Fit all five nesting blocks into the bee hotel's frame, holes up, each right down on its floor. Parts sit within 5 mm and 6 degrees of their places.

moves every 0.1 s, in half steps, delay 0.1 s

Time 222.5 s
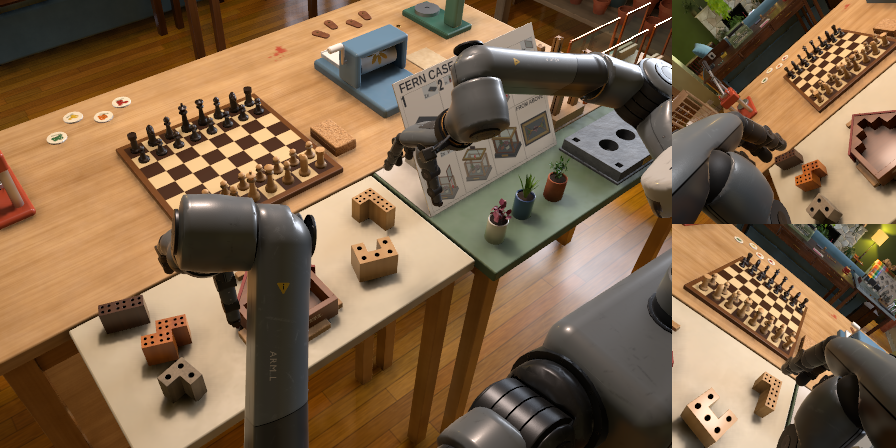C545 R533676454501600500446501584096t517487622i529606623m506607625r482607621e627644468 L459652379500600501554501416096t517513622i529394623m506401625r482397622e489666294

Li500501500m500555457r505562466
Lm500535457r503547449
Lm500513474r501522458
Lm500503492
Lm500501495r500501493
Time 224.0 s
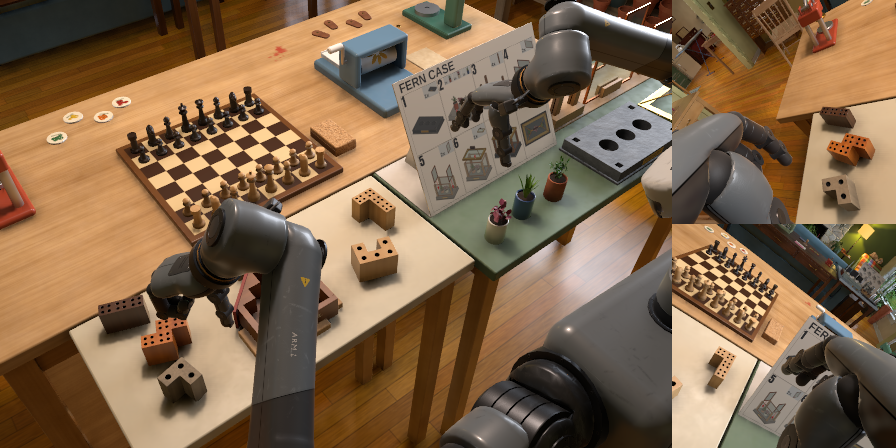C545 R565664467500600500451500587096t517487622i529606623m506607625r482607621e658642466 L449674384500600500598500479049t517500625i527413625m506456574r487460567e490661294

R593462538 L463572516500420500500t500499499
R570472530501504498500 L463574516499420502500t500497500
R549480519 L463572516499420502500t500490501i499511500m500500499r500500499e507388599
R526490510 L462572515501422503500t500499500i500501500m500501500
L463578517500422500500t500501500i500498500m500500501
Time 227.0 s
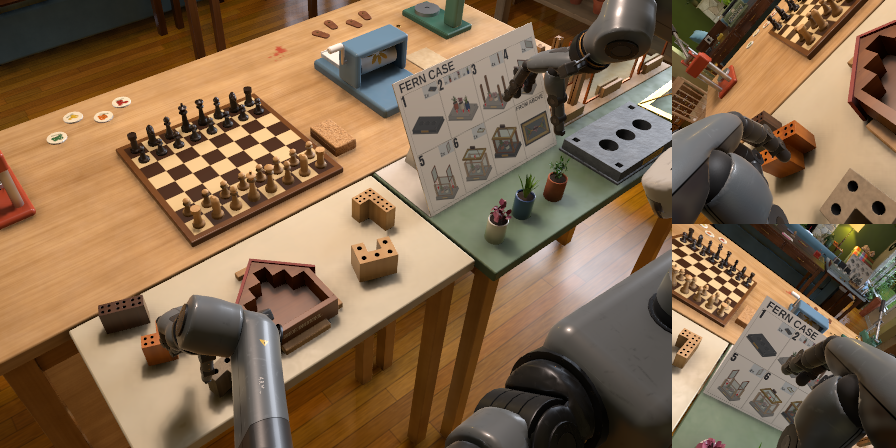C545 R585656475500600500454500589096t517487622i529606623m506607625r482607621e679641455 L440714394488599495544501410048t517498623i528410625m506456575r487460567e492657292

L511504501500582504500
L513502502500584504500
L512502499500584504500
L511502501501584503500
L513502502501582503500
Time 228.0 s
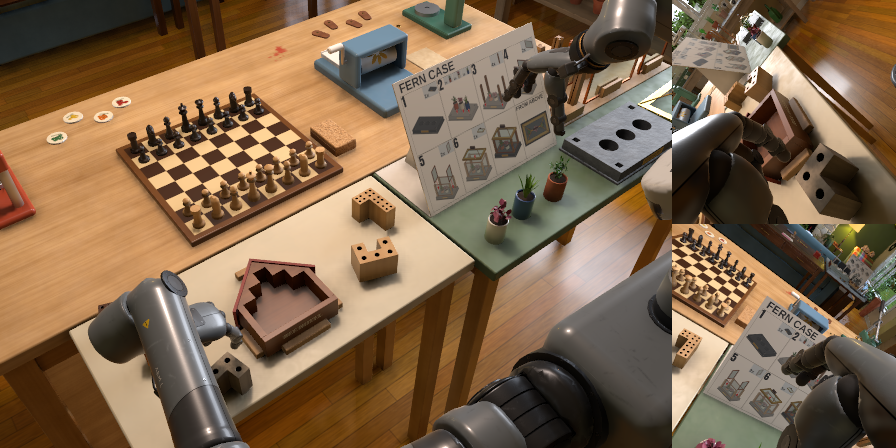C545 R585656475500600500454500589096t517487622i529606623m506607625r482607621e679641455 L445715395489598519419502442048t517498623i528410625m506456575r487460567e483666305

L508502502504584502500e476534573
L506500501502582501500e478526576
L506502501502582501500e482508574
L504504500503576499500e485484564
L504504500501568498500e490472553
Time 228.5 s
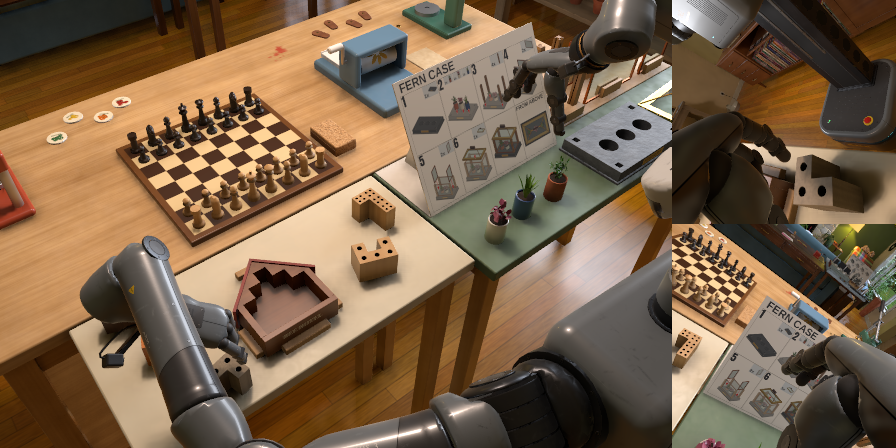C545 R585656475500600500454500589096t517487622i529606623m506607625r482607621e679641455 L448716396506596526401503515048t517498623i528410625m506456575r487460567e477675323

L505504498500554500500e491464542
L503506499500538500500e495456524
L499506497500522500500
hold
hold
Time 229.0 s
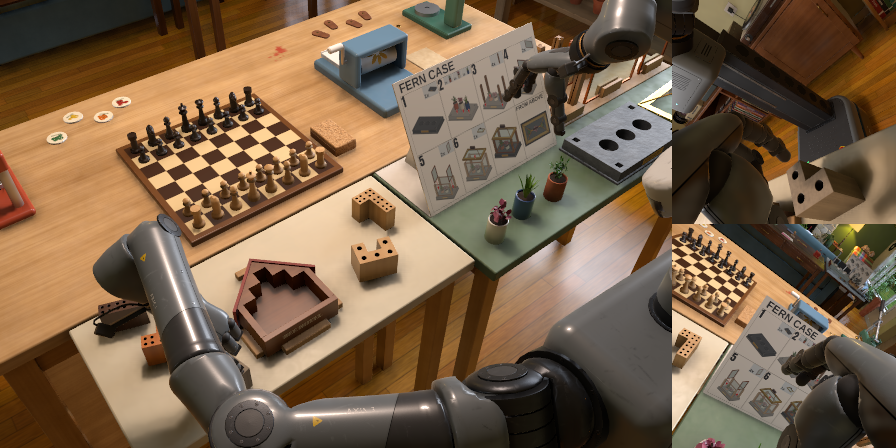C545 R585656475500600500454500589096t517487622i529606623m506607625r482607621e679640455 L449717396517596523414503550048t517498623i528410625m506456575r487460567e475667333

L501500498
hold
L505494498
L512482499
L519486498
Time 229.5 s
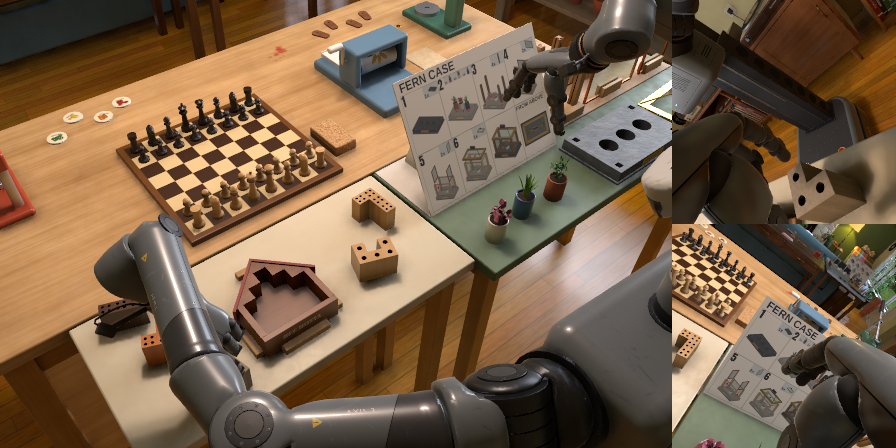C545 R585656475500600500454500589096t517487622i529606623m506607625r482607621e679640455 L450717396516596522413503550048t517498623i528410625m506456575r487460567e475667333

L523506498500502500500e500492487
L521518499e500492491
Le500498496
hold
hold
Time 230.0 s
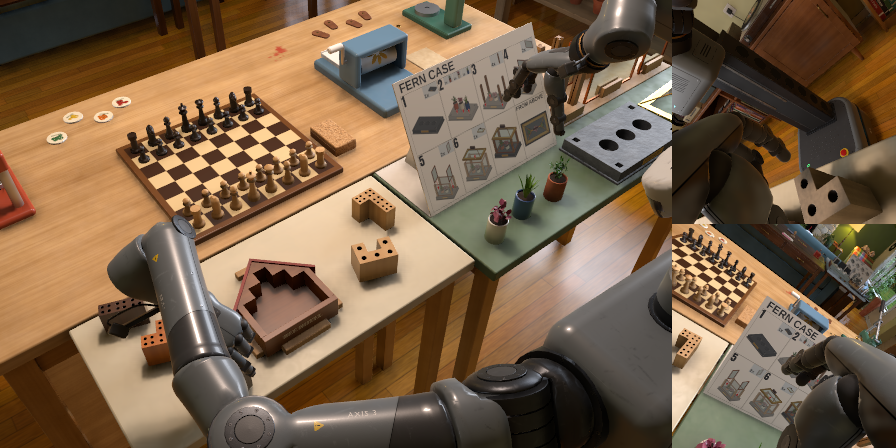C545 R585656475500600500454500589096t517487622i529606623m506607625r482607621e679640455 L454717396516596522414503551048t517498623i528410625m506456575r487460567e475665330

hold
L498510499t500498500i500501500
L498520499t500492500i499507500m500500498r500500499
L498528499t500497500i500501500m500500499
L500528500t500494500i500505500
L500518500t500502500i500499500m500500501
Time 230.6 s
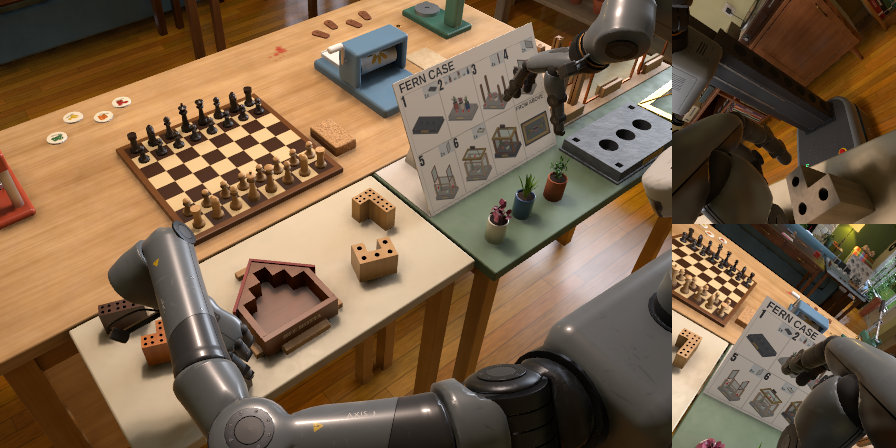C545 R585656475500600500454500589096t517487622i529606623m506607625r482607621e679640455 L454722396517596522414503551042t517493623i527413625m506456574r487460566e475667330

L500508500
Li500498500
hold
hold
L500500500t500495500i500505500
L500502500t500489500i499511500
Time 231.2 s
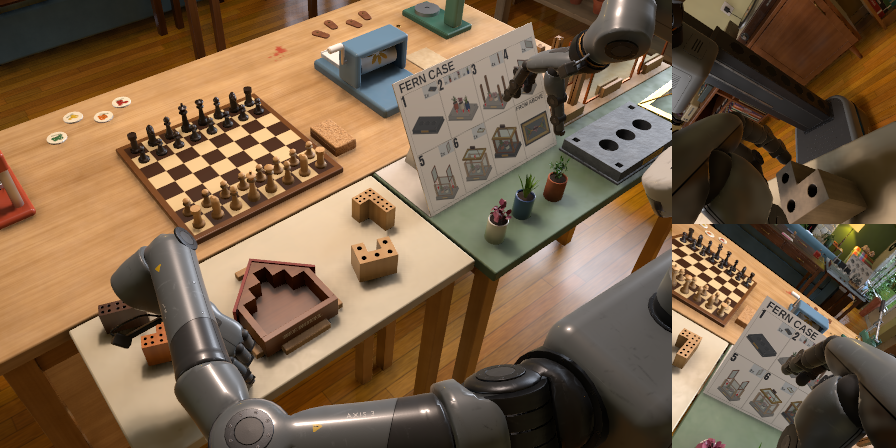C545 R585656475500600500454500589096t517487622i529606623m506607625r482607621e679640455 L454724396516596522414503551042t517494623i527414625m506456575r487460566e475667330

Lt500489500i499511500
Lt500490500i499511500
Lt500501500i500502499
Lt501495500i500508499m500500498r500500499
Lt501489499i499513497m500500497r500500497
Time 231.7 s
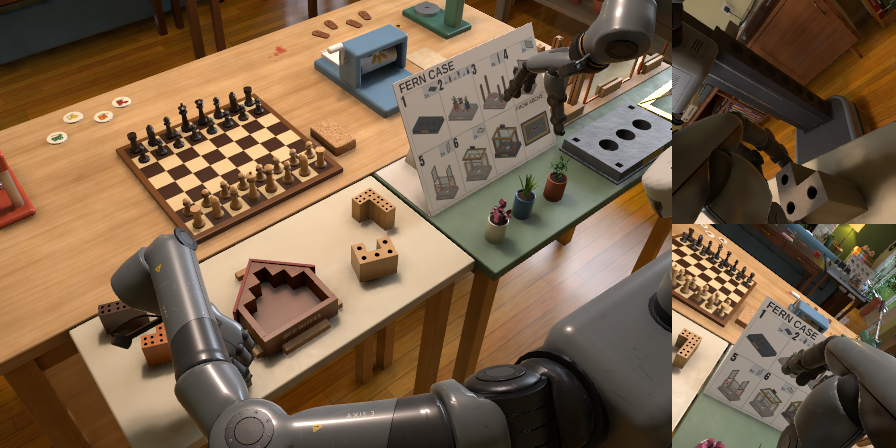C545 R585656475500600500454500589096t517487622i529606623m506607625r482607621e679640455 L454724396516596522414503551032t516488624i526422625m506456575r487460566e475668331

L500496500t502485498i499514497
L500480500500498500500t502483498i499516497m500500497r500500497
L501458503500494500500t502483498m500500497r500500497
L503436508500484500500m500500497
L506426519500468500500m500500497r500500497
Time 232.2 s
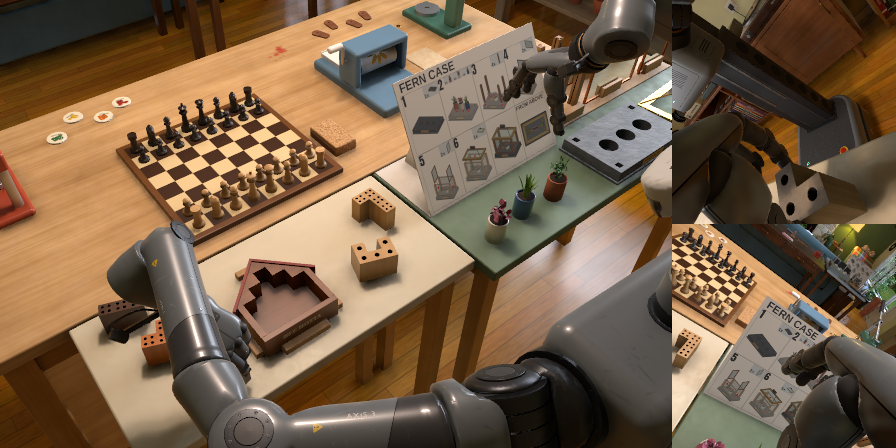C545 R585656475501600500454500589096t517487622i529606623m506607625r482607621e679640455 L454716396515596523411503546030t516487624i526423625m506456570r487460561e475665329

L510442529501446498500
L512468539503430499500m500500497r500499497
L513488542503422499500e514466453
L512496544503418499500m500500497r500499498
L514498545503418499500
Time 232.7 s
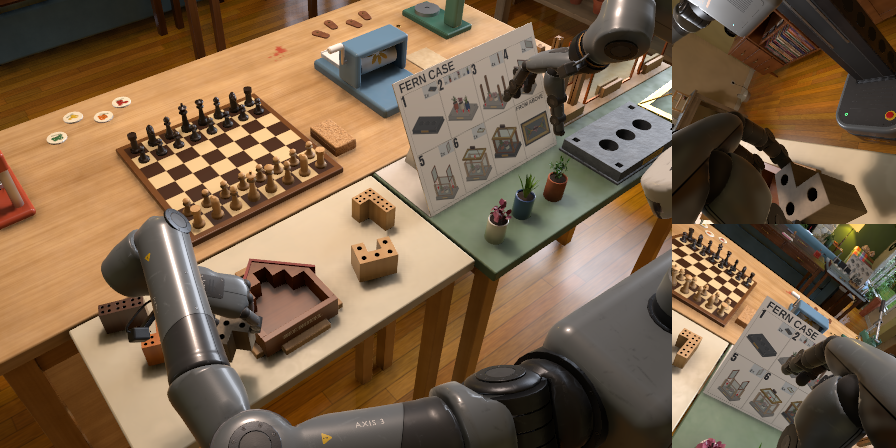C545 R585656475501600500454500589096t517487622i529606623m506607625r482607621e679641455 L456708406501596528400503492030t516487624i526424625m506456566r487459558e477659322

L516500545504418500500
L515500547504418502500t503483498m500499498r500499499
L513500546504420502500
L512502544504424502500
L511502541503428504500
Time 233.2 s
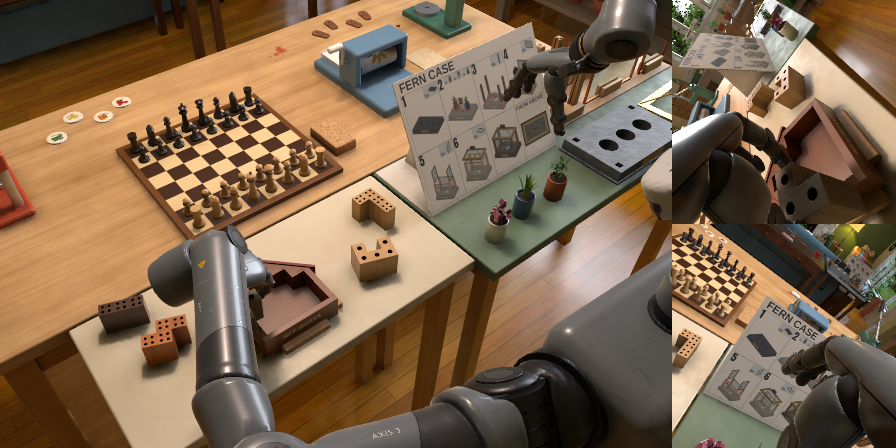C545 R585656475501600500454500589096t517487622i529606623m506607625r482607621e679641456 L458707418480595523433504426031t516487624i526423625m506455563r486458556e482650312

L512500539503434504500
L512500539503438504500
L512500539503440504500
L513500542503436504500
L511500546503430504500
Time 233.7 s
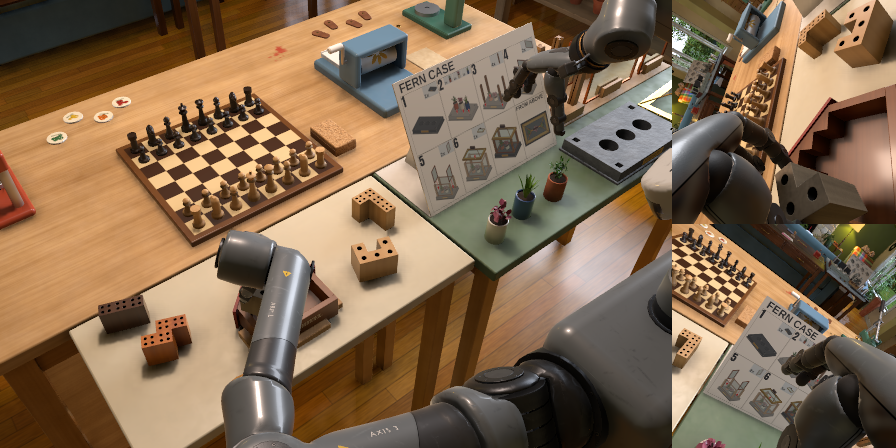C545 R585656475500600500454500589096t517487622i529606623m506607625r482607621e679641456 L461708428469595507486503401031t516487624i526423625m506455563r486458556e482651312

L511498550504424506500
L510498552503420508500e471570597
L509498549501424507500e481558608
Re501498498 L509498545500432504500
L508500535500446504500
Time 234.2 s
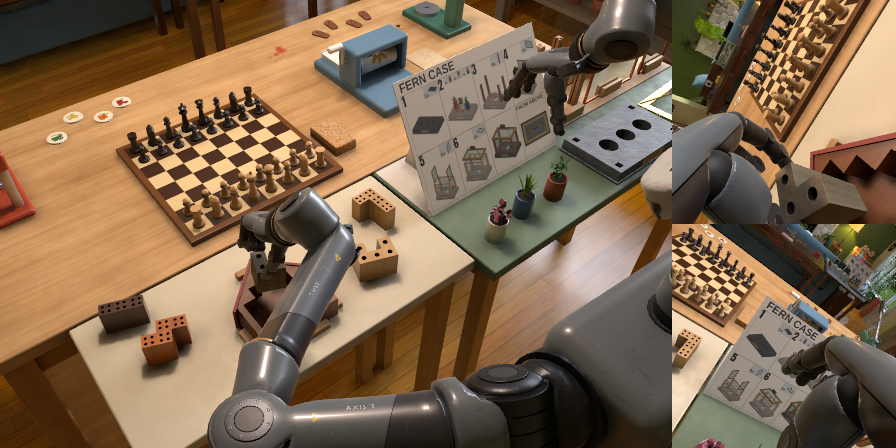C545 R585656475501600500454500589096t517487622i529606623m506607625r482607621e679641455 L463708440470594485557505418031t516487624i526423625m506455563r486458556e475668338

L505502522500462504500
L504506511498480504500t504483498
hold
hold
hold
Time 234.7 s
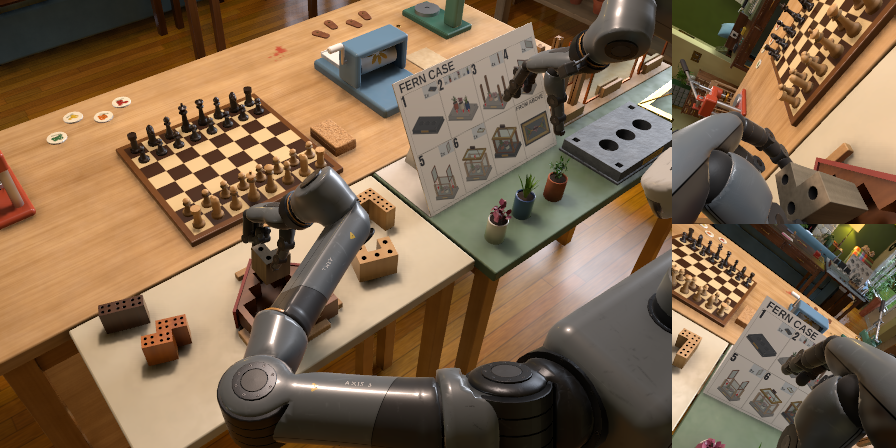C545 R585656475500600500454500589096t517487622i529606623m506607625r482607621e679640455 L464708444471594479571506430031t517487624i526423625m506455563r486458556e475671347

L499508497500500496500
L499516497499500493500
L500518500
L503514504
L505510503
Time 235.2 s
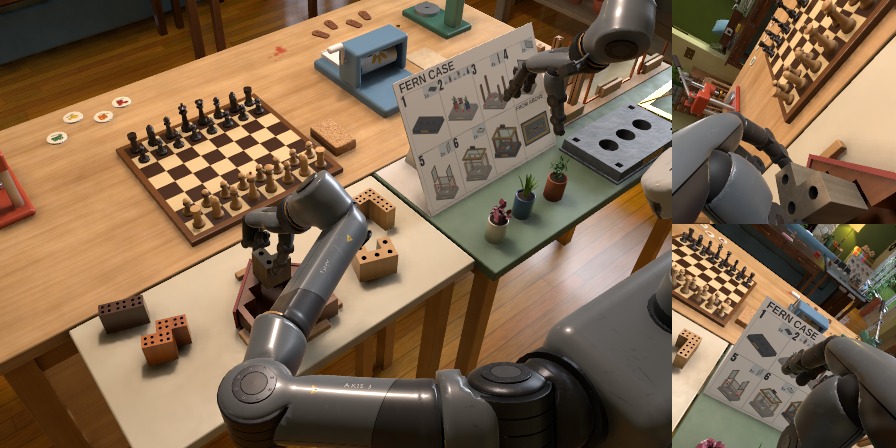C545 R585656475500600500454500589096t517487622i529606623m506607625r482607621e679640455 L464712443474594479571503430031t517487624i526423625m506455563r486458556e475672347

L504510502501500498500
L496520498505500494500
L489532495509500486500
L491536496507500490500
L496534500
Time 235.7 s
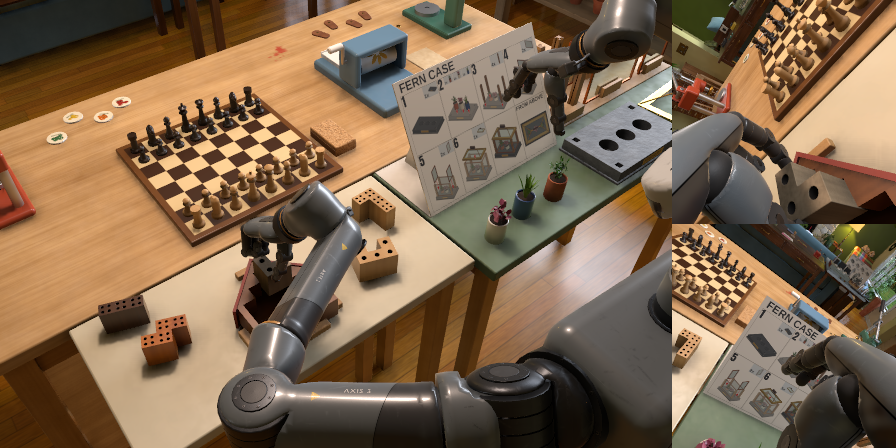C545 R585656475500600500454500589096t517487622i529606623m506607625r482607621e679640455 L463718443480597483571502430031t517487624i526423625m506455563r486458556e475675344

L499526502
L502518501
hold
hold
hold
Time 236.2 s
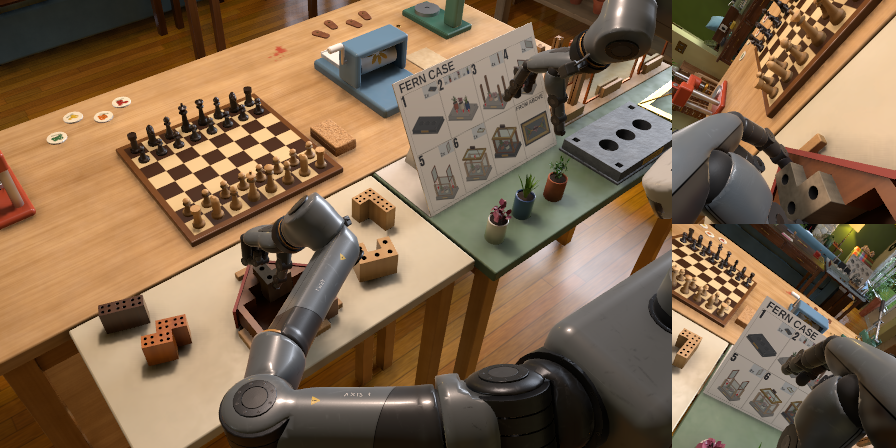C545 R585656475500600500454500589096t517487622i529606623m506607625r482607621e679640455 L463722443480597484571503430031t517487624i526423625m506455563r486458556e476676344

hold
Lt501491499i499508499
L500502500t501500500i500501500
Lt500501500i500499500
Lt500501500i500498500
Lt500501500i500497500
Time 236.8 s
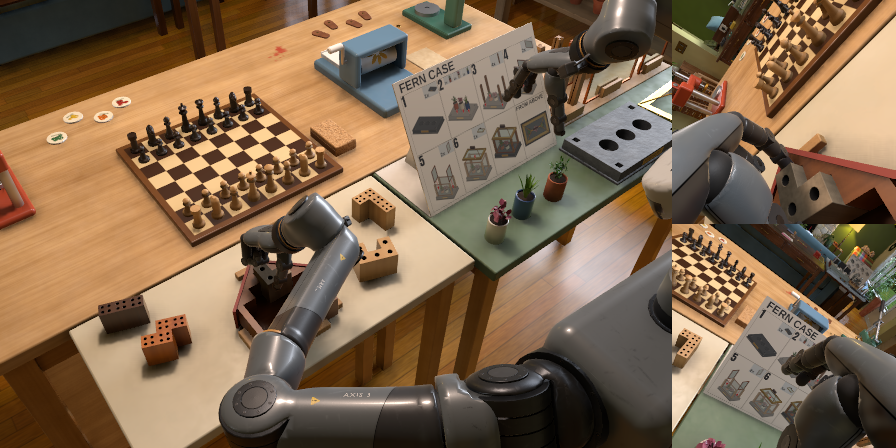C545 R585656475500600500454500589096t517487622i529606623m506607625r482607621e679640455 L463722443480597484571503430034t517490624i526423625m506455563r486458556e476676344

Lt500502500i500496500
Lt500506500i501491500m500501504r500501504
L500500500t500505500i501490500m500502507r500502506
L500484500t500502500i501490500m500501509r500502508
L496468498
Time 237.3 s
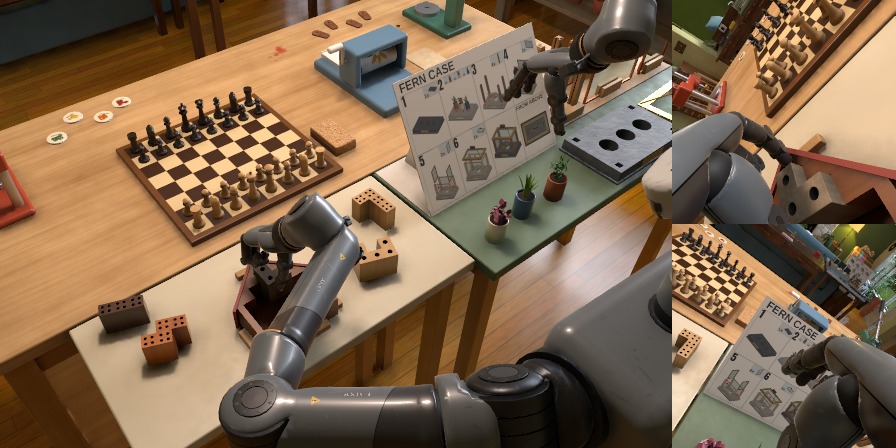C545 R585656475500600500454500589096t517487622i529606623m506607625r482607621e679640455 L463722443480597483571502430043t517495624i527414625m506457568r487459561e476676344

L486456491501502498500t500499500i500500501m500499505r500500504
L470456479503506495500i500503500
L444476459506514492500
L422498442508518488500i500502500r500500501
L408510433509520486500i500501500
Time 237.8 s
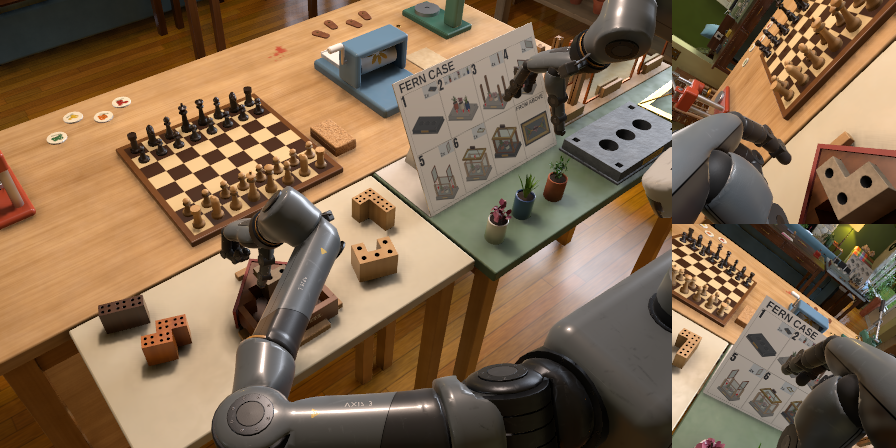C545 R585656475500600500454500589096t517487622i529606623m506607625r482607621e679640455 L452714436484598489564501424042t517494624i527414625m506456574r487460566e475669331

L404510431509522486500e514452420
L406510432509522486500e516454435
L407508435509522486500e514462458
L415510441508520488500
L427506449505516489500
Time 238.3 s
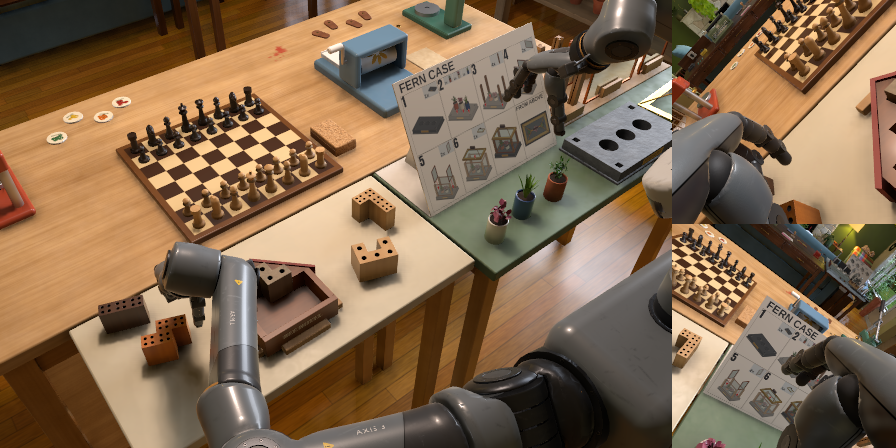C545 R585656475500600500454500589096t517487622i529606623m506607625r482607621e679640455 L430716420494600498549501413042t517494624i527414625m506456574r487460567e478660317

L447506463504512491500
L468504475503508495500
L486502489
hold
L500500500
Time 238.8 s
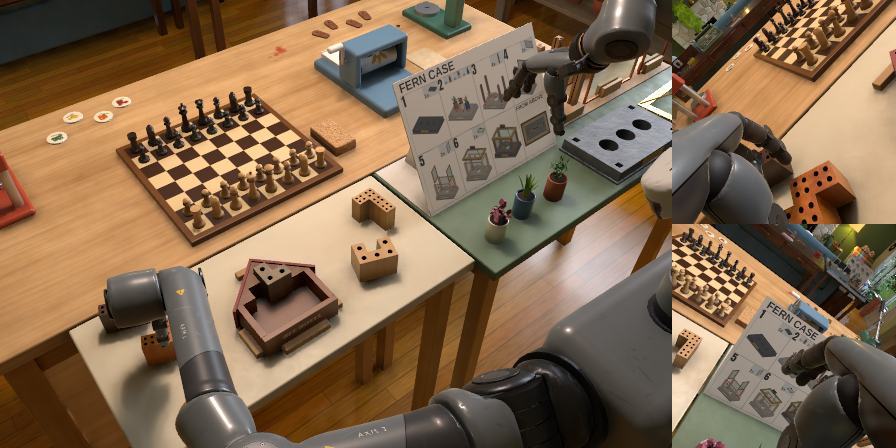C545 R585656475500600500454500589096t517487622i529606623m506607625r482607621e679640455 L420717412499600501542501409042t517494624i527414625m506456574r487460567e479659316

hold
L500502500t500501500i500498500
L501510498
L501522498501500498500
L501528498
L501530498
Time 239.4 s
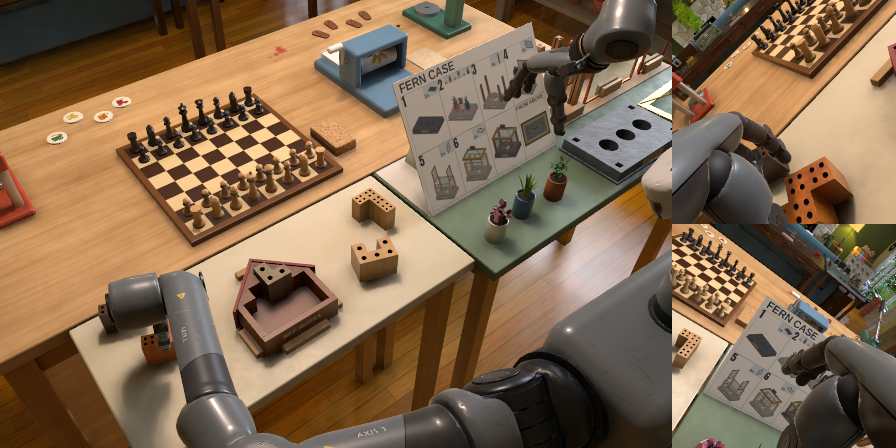C545 R585656475500600500454500589096t517487622i529606623m506607625r482607621e679640455 L420721412500600501542501409043t517494624i527413625m506456574r487460567e479660316

L501520498
L500510500
hold
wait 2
L500500500t500496500i499506500
L500502500t500490500i499512500
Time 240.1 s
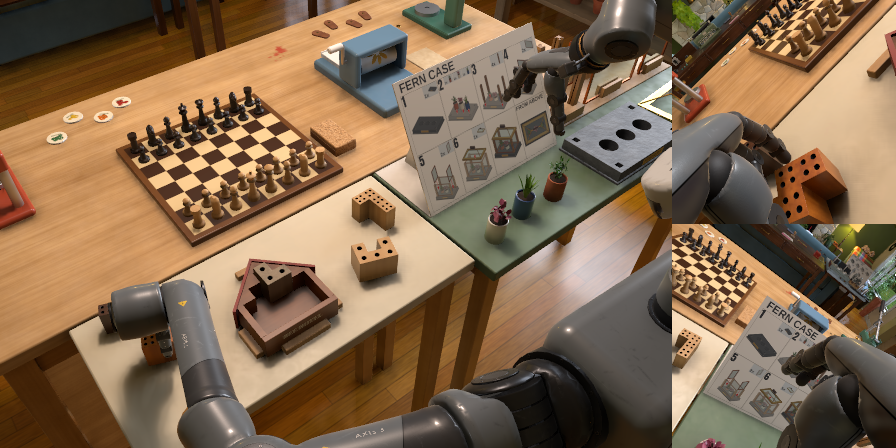C545 R585656475500600500454500589096t517487622i529606623m506607625r482607621e679640455 L420724412500600501542501409043t517494624i527413625m506456574r487460567e479661316

Lt500490500i499512500
Lt500491500i499510500
Lt500501500i500502500
Lt501495500i500507499m500500499r500500498
Lt501489499i499513498m500500497r500500497
L500498500t501485498i499515497
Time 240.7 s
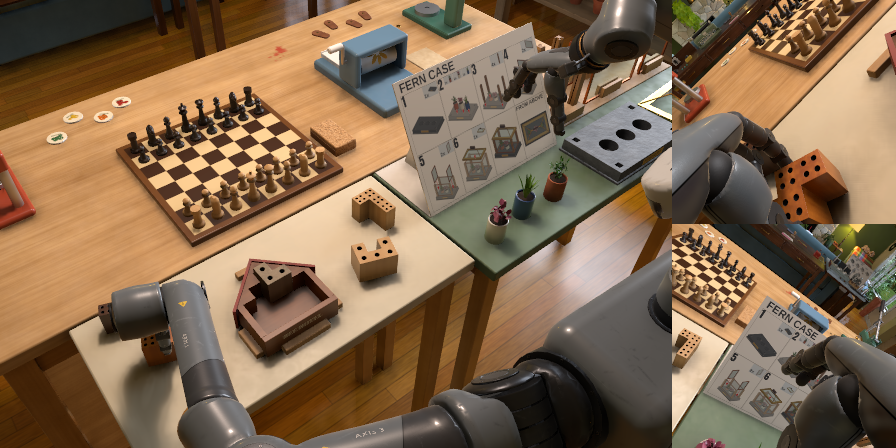C545 R585656475500600500454500589096t517487622i529606623m506607625r482607621e679640455 L420724412500600501542501409032t517488624i526423625m506456573r487460565e479662316

L502482501t501483498i498517497m500500497r500500497
L504460502500502500500t502483498m500500497r500500497
L509436504500508500500m500500497r500500497
L521424508500516500500m500500497r500500497
L548432521500534500500
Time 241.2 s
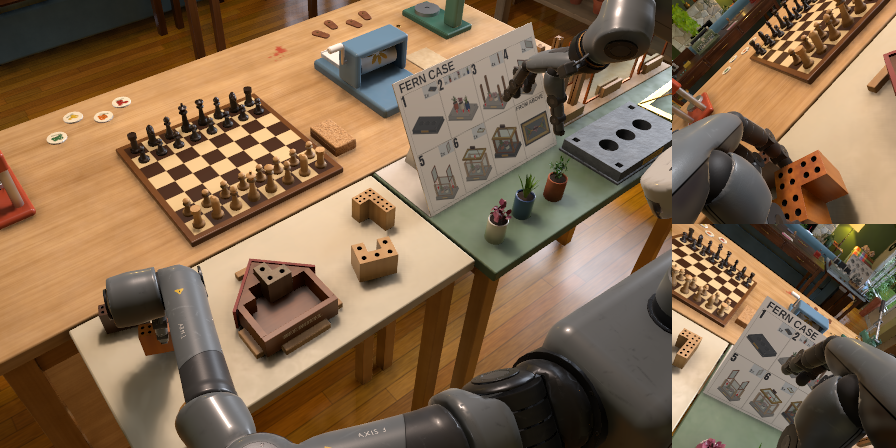C545 R585656475500600500454500589096t517487622i529606623m506607625r482607621e679640455 L422712413500600501537501407031t515487624i526424625m506456568r487460561e479658316

L575448534500552500500m500500497r500499497
L593470543498568499500
L603488548498576499500
L607498550501578498500t504483498m500499498r500499499e484528546
L607500550501578498500e484530555
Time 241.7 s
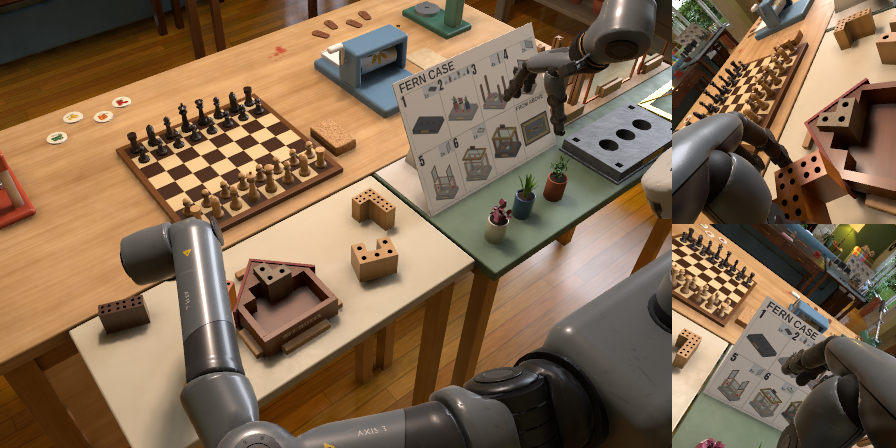C545 R585656475501600500454500589096t517487622i529606623m506607625r482607621e679640455 L446705424499600501477501403031t515487624i526424625m506456565r487459558e477661322

Re500500500 L598500545500572500500e487530558
L586502538500564500500e491528556
L564504529499546497500e494522548
L540504519499530497500
L519504507
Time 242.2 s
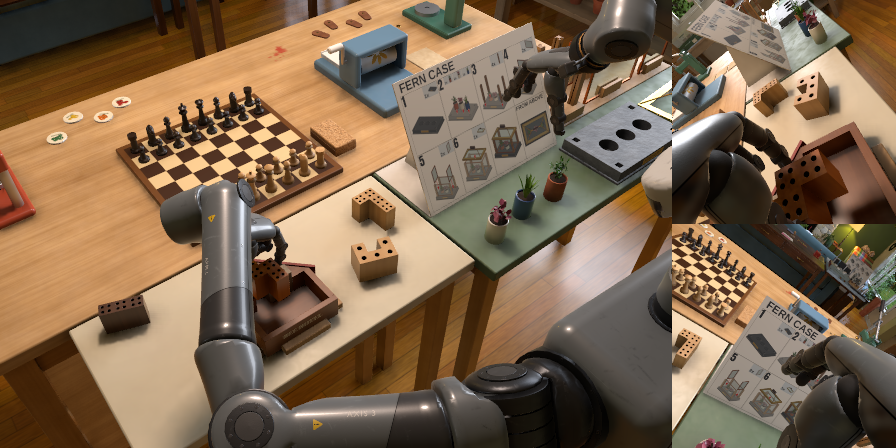C545 R585656475500600500454500589096t517487622i529606623m506607625r482607621e679640455 L465706433500600501434500425031t516487624i526424625m506455564r487458557e475666333

L506502501500504500500
hold
hold
L502502501501498498500
L502506501501496498500
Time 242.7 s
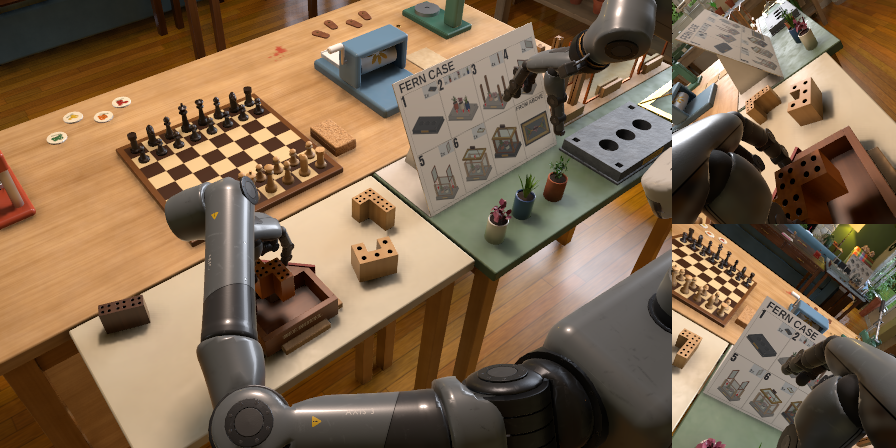C545 R585656475500600500454500589096t517487622i529606623m506607625r482607621e679640455 L467707434500600501431500427031t516487624i526424625m506455564r487458557e475667335

L500512500
L500516500
L501520503
L501522503
L501522503
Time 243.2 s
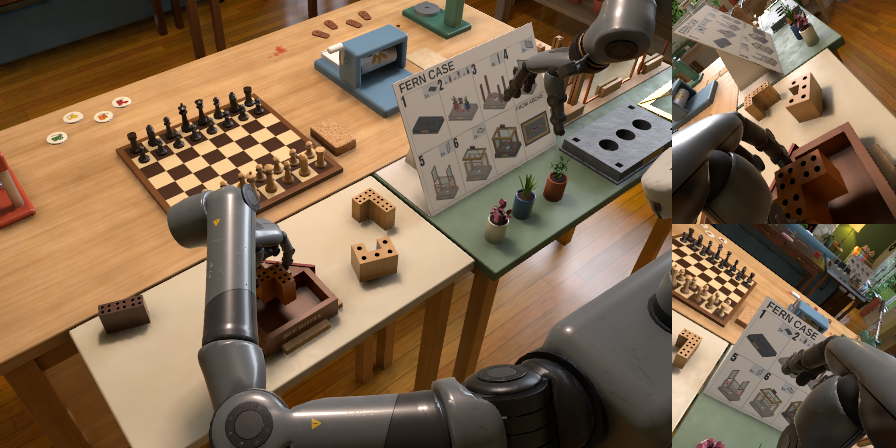C545 R585656475500600500454500589096t517487622i529606623m506607625r482607621e679640455 L467711434501600501432501426031t516487624i526424625m506455564r487458557e475669335

L500520500
L500524500
L498530499
L497532501
L497530501
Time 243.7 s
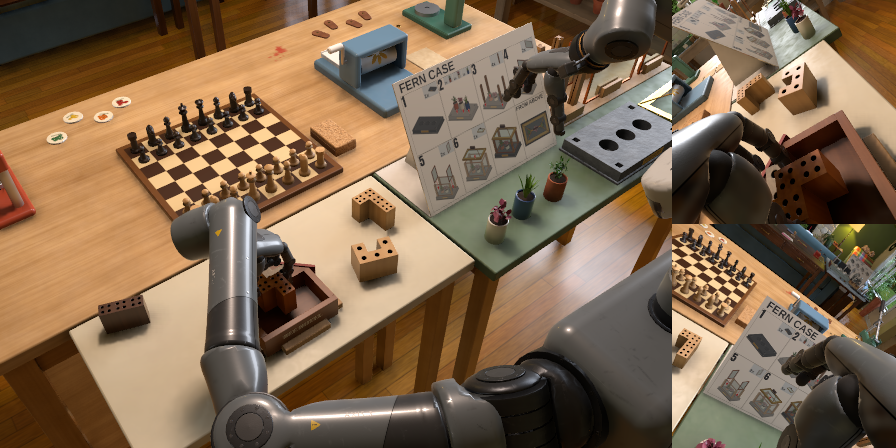C545 R585656475500600500454500589096t517487622i529606623m506607625r482607621e679640455 L467719435501600501433501426031t516487624i526424625m506455564r487458557e475672335

L500524500
L500516500
L500508500
hold
L500502500
hold
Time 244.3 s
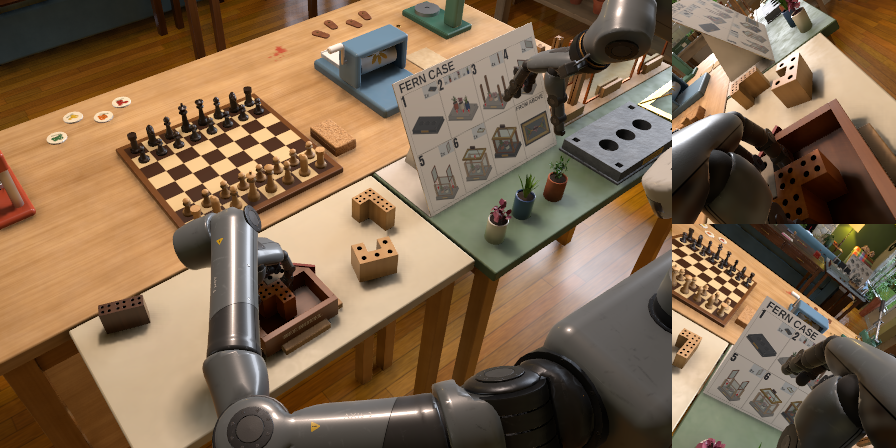C545 R585656475500600500454500589096t517487622i529606623m506607625r482607621e679640455 L466723435500600501433501426032t517487624i526423625m506455563r486457557e475674335

Lt502487499i499513498m500500499r500499499
Lt501496500i500504500m500500499r500499500
L500500500t500501500i500499500m500500501r500501500
Lt500501500i500499500m500500501r500501501
Lt500502500i500498500
Lt500502500i500498500
Lt500505500i500493500m500500501r500500501
Lt500510500i501489500m500501505r500501505
L500496500t500511500i501488500m500500506r500501505
L500480500t501507500m500500506r500501506
